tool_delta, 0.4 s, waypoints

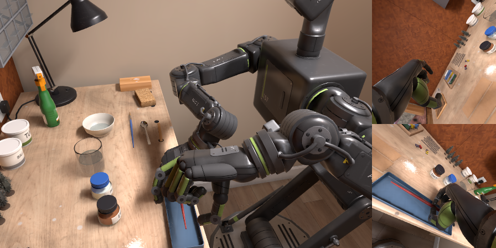R -25 597 570, -2 100 7, -99 0 -16, 0, tips 18 34 106, 20 52 108, 6 44 65, -10 42 58, -21 41 52. L -11 379 313, -45 83 -33, 89 39 -22, 39, tips 15 -10 115, 15 -84 117, 6 -44 74, -10 -41 66, -21 -39 59. Camera 651, 0 57 82, 100 0 0

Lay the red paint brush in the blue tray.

R501496531500500500501t499501499i501495497m500500500r500500500l500500500 L500500500500500500501t500501500i500499500m500500501r500501499l500500500
